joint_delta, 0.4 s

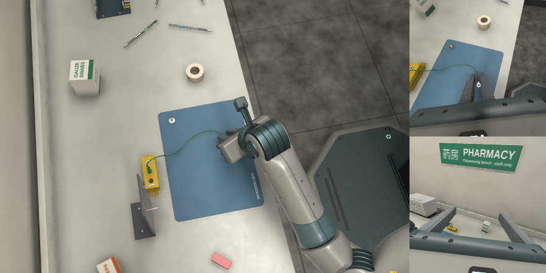R joints 54 52 -9 143 -126 87 42, 583 -280 411, 93 29 -22, 29 -96 -3, 128. L joints 52 18 -55 107 55 -85 5, 601 -57 19, 22 -47 -85, -90 -43 0, 16. Torso joints 682. Camera 712 423 1102, -5 -41 -91, -98 19 -3

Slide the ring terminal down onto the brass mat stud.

L499500499498499502498484
